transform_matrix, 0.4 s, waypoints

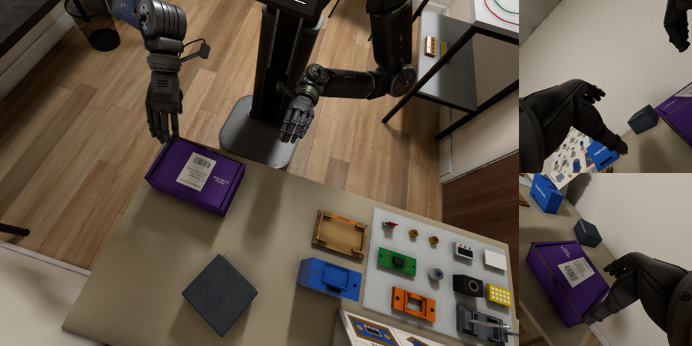R 552 -84 161, 17 6 -98, 91 37 18, 79, tips 12 -8 104, 18 82 106, 3 85 106, -10 87 104, -24 86 87. L 465 153 145, 87 0 -50, -50 0 -87, 81, tips 12 11 103, 18 -89 104, 3 -89 105, -10 -90 102, -24 -88 86. Base. Camera 796 167 653, -40 -6 -92, -38 92 10
right matrix: -0.373 0.913 0.167 0.552 0.928 0.369 0.057 -0.084 -0.009 0.176 -0.984 0.161; gripper: 0.079; thumb: 0.012 -0.008 0.104; index: 0.018 0.082 0.106; middle: 0.003 0.085 0.106; ring: -0.010 0.087 0.104; little: -0.024 0.086 0.087
left matrix: 0.005 -0.499 0.867 0.465 -1.000 -0.003 0.005 0.153 0.000 -0.867 -0.499 0.145; gripper: 0.081; thumb: 0.012 0.011 0.103; index: 0.018 -0.089 0.104; middle: 0.003 -0.089 0.105; ring: -0.010 -0.090 0.102; little: -0.024 -0.088 0.086
base: 0.000 0.000 0.000

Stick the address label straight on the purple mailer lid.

right matrix: -0.267 0.930 0.251 0.528 0.964 0.260 0.061 -0.163 -0.008 0.258 -0.966 0.194; gripper: 0.081; thumb: 0.012 -0.010 0.104; index: 0.017 0.089 0.104; middle: 0.003 0.090 0.105; ring: -0.010 0.090 0.102; little: -0.024 0.088 0.086
left matrix: 0.006 -0.499 0.866 0.465 -1.000 -0.003 0.005 0.152 0.000 -0.866 -0.499 0.145; little: -0.024 -0.087 0.086
